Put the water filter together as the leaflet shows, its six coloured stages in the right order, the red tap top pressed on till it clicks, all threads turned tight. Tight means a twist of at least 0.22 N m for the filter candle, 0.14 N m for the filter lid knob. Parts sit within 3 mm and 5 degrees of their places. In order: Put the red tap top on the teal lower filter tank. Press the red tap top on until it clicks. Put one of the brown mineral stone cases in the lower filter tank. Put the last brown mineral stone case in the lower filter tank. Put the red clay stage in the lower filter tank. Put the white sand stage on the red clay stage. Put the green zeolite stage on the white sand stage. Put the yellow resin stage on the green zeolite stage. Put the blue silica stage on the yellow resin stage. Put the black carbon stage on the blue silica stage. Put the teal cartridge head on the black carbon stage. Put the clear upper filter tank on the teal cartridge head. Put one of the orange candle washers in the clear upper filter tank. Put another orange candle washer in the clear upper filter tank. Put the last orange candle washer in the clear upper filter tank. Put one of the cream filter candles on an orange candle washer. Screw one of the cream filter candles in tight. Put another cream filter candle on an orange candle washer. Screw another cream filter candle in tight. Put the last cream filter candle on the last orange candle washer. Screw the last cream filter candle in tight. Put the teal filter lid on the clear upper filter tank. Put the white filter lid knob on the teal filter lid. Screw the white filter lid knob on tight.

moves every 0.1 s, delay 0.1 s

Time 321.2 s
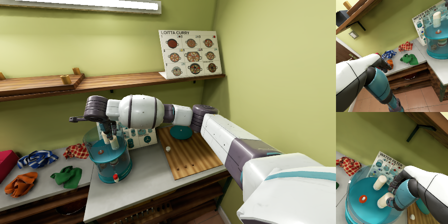C531 R423610377501600500468500595016t523540654i533578655m509576654e545575365 L356616281501600501555500417119t521513652i530370654m506370654e363596148 E467531

R504500500500451501500t499498500m500502501e546492502
R504500501500453502500t498497500e539487502
R501501502499457502500e529488501
R499500502499460502500m500501500
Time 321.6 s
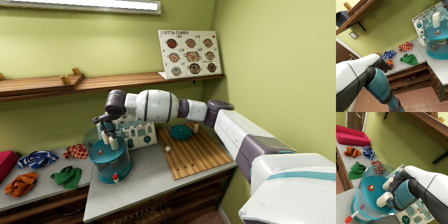C531 R423610377501600502414500551019t522538653i533578655m509577655e560570366 L356616281500600501555500417119t521513652i530370654m506370654e362596148 E467531

R499501501499462501500
R500501502499463501500
R500500502499463501500
R501501502499463500500
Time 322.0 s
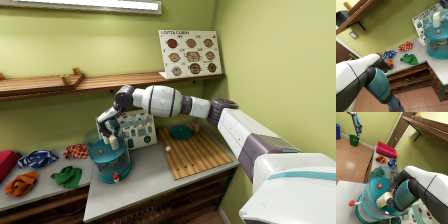C531 R423610378499600502400500497019t522538653i533578655m509578655e561570366 L356616281500600501555500417119t521513652i530370654m506370654e362596148 E467531

R500504501499469500500
R499511500499483500500
R499515500e496504499
hold
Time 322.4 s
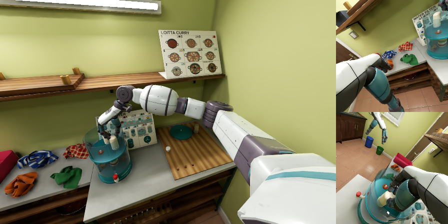C531 R423612378498600501405499468019t522538653i533577655m509577654e556572366 L356616281500600501555500417119t521513652i530370654m506370654e362596148 E467531

R502508500499506499500
R503508500499521499500
R504508500499533499500i501501500
R504508499499537499500m501501502e515517495
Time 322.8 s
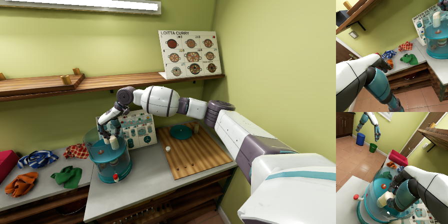C530 R423613379498600501400498494020t521538653i534578655m509578653e561571366 L356616281501600501555500417119t521513652i530370654m506370654e362597148 E467531

R503508498499539499500e502540490
R502508498500541498500e491552486
R501508498500544498500e483541488
R500508498499547498500
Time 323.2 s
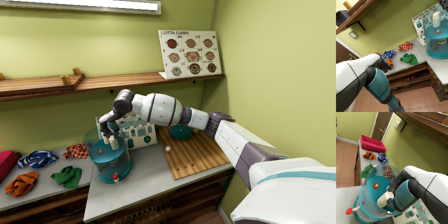C530 R423612378498600501415498552021t521538653i534578655m510580654e558588361 L356616281501600500555500417119t521513652i530370654m506370654e362596148 E467531

R500508497499549499500i499500499m499498501
R498507498499553499500i499499499m499497501
R496504500500553498500
R497497501500534498500t501501500m500496499
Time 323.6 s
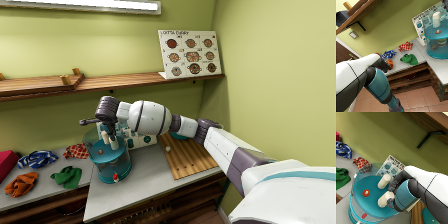C530 R423613378498600500474500597022t520536653i534578654m509579656e541594359 L356616281500600500555500417119t521513652i530370654m506370654e362596148 E467531

R498490500501509498500t502502500
R500490501501479499500i500500501e518488506
R502495500501455500500e543486507
R504500501500448501500m500501500e548489505
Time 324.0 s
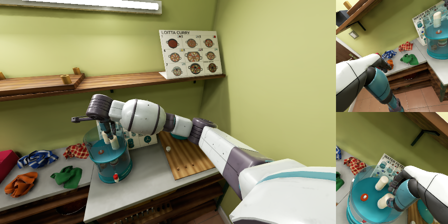C531 R423610378501600501452499588019t522538653i533578655m509576655e547590360 L356616281501600501555500417119t521513652i530370654m506370654e363596148 E467531

R503501501499450501500e541484505
R500501502499453501500e534471509
R499500501499456502500t499500500e527457512
R500500501499459501500e518451512
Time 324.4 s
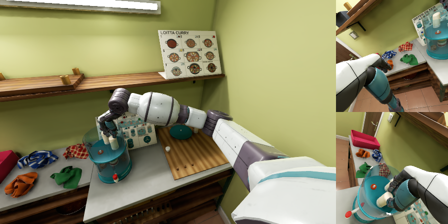C531 R423610377501600502406500534019t522538653i533578655m509578655e560577364 L356616281500600501555500417119t521513652i530370654m506370654e362596148 E467531

R501499503498461501500e506461508
R501499503498463501500m500500499
R501501502498464501500
R500508501499474501500
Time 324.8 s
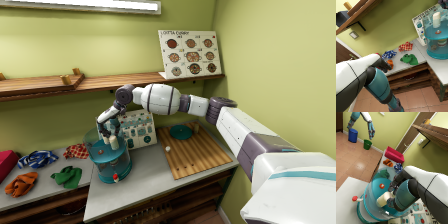C530 R423610378500600502402500478019t521538653i533578655m509577654e558569366 L356616281500600501555500417119t521513652i530370654m506370654e362596148 E467531

R499514501499489500500e493505500
R500513500
Rm500501501
R502508500499511499500
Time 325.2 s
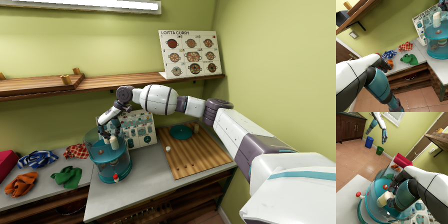C530 R423612379498600501405499468019t521538653i533577655m509577653e556570367 L356616281500600501555500417119t521513652i530370654m506370654e362596148 E467531

R503508500499526499500m501502502
R505508500500534499500t501500500
R504508499500536499500
R503508498499537499500m500501502
